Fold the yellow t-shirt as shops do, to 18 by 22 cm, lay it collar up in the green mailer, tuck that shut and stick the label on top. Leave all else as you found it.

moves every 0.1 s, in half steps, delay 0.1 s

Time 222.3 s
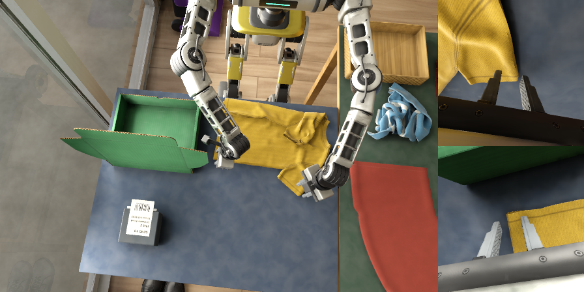C573 R498801331472596508511495599034e477719382 L573801302476597495542506409032e609730370

hold
L502500499500498500500
hold
L500500500
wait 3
R500502500
R498506501 L497506499
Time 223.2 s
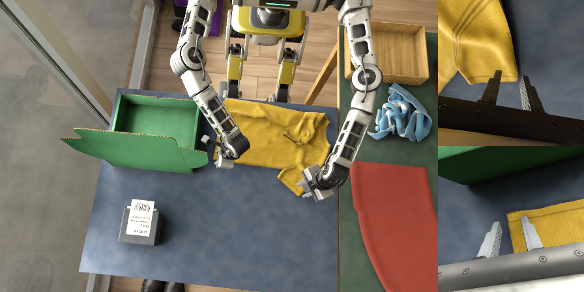C573 R498801331472596508511495599034e477719382 L573801302476597495542505410032e609730370

R496512501 L497512499
R496516501 L496514499
R496518501 L498512501
R496518501 L498512501
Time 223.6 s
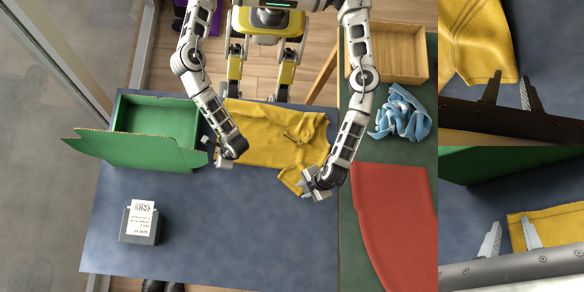C573 R498803331472596508511495599034e477721382 L572803301476597495542505410032e608731370

R496516499 L497512499
R496512499 L497508499
R494512502 L497504499
R496512501 L499504498
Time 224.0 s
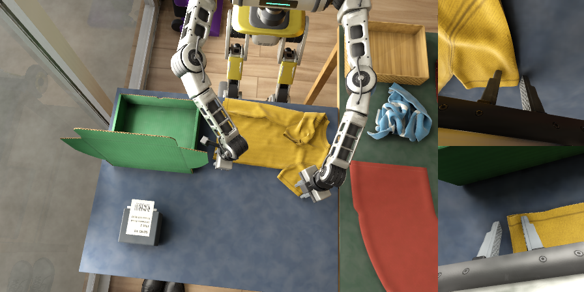C573 R497805331472596508511495599034e477722382 L572805301476597495542505410032e606733371

R496510501501500502500 L497506499
R496508501 L497508499
hold
hold
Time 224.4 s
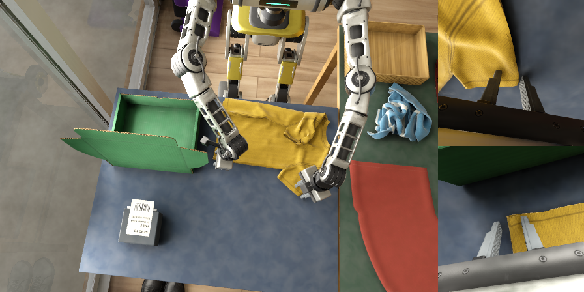C573 R497805331472596508511495599034e477722382 L572805301476597494543505410032e606733371

R498508501501500502496 L497508499500502500497
hold
R497508499 L498506501
hold
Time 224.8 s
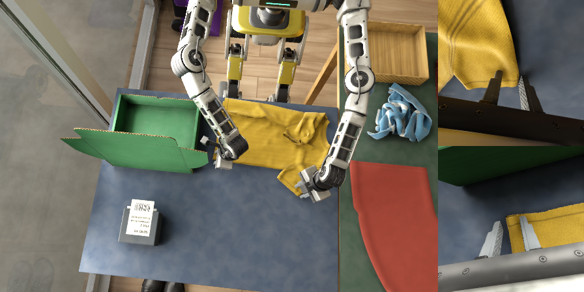C573 R497805331471595508511495599030e477722382 L572805301476597494542505409029e605733371

R497508499498500501496 L500508500500500500496
hold
R497508499500500500495 L499508498500500500496
hold
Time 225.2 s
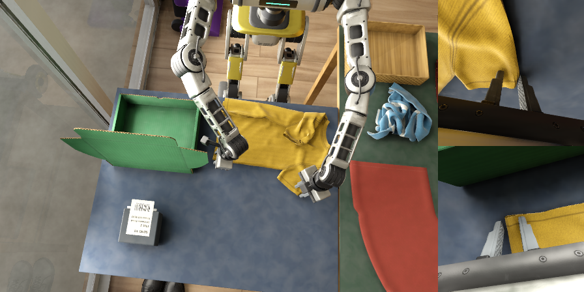C573 R497805331471595508511495599027e477722382 L572805301476597494542505409025e606733371

R499506498500498500495 L500508500500500500495
hold
R499508498498500501495 L502508499500500500496
hold
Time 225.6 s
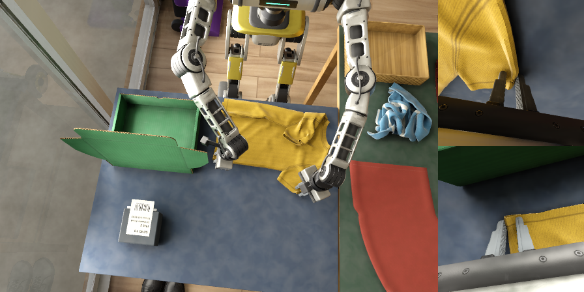C573 R497805331471595508511495599018e477722382 L572805301476597495542505409017e606733371

R499508498500500500496 L501508497499500498496
hold
R499508498500500500497 L502510499500500500497
hold
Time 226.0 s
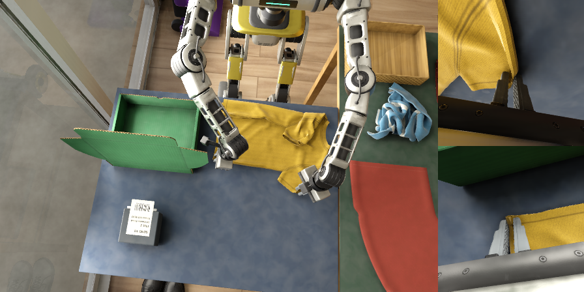C573 R497805331471595508511495599010e477722382 L571805301476597494542505409010e606733371

L502510499
hold
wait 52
L502508499
R498506501 L502504499499500498500
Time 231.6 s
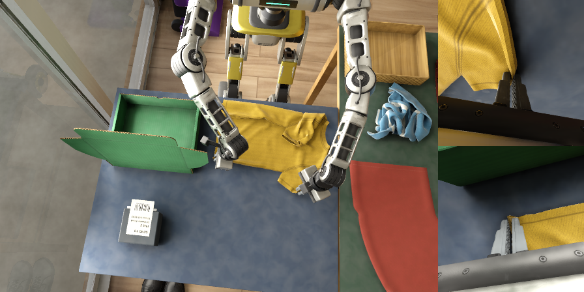C573 R497805331471595508511495599006e477722382 L571805301475597494542505409005e606733371

R499498503497500499500 L503492503496502499500
R500490506496498499500 L503476509492506501500
R501482508494498500495 L503458516488510502495
R501478510492498501500 L503450522488512502500
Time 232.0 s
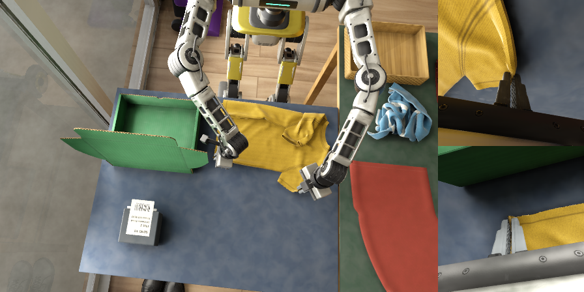C573 R497803332471596506510497599004e475721382 L572802303475596491539502408004e612729371

R501478510492498501500 L503450527489514504500
R502480512493496498500 L504452530489516506500
R502482512493496498500 L505456532488516508500
R501486515494496500500 L506460534488518508500
